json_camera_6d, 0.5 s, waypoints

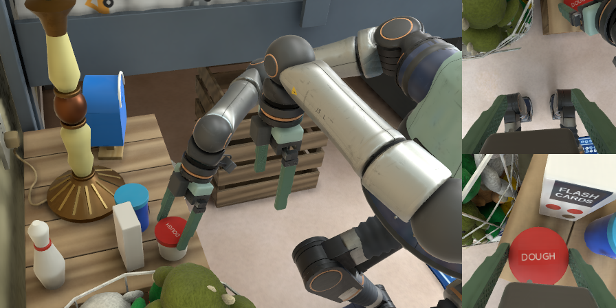R -117 151 942, -37 82 43, -55 -57 61, 73. L 65 48 782, -6 76 65, -32 -63 71, 80. Camera 805, 6 -76 -65
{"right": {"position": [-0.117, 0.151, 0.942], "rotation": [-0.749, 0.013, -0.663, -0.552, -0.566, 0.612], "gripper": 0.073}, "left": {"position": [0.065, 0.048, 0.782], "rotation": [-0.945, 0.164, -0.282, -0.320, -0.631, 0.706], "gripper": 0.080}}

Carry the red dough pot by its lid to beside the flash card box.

{"right": {"position": [-0.118, 0.156, 0.946], "rotation": [-0.748, 0.014, -0.664, -0.553, -0.566, 0.611], "gripper": 0.066}, "left": {"position": [0.065, 0.048, 0.782], "rotation": [-0.945, 0.164, -0.282, -0.320, -0.632, 0.706], "gripper": 0.080}}
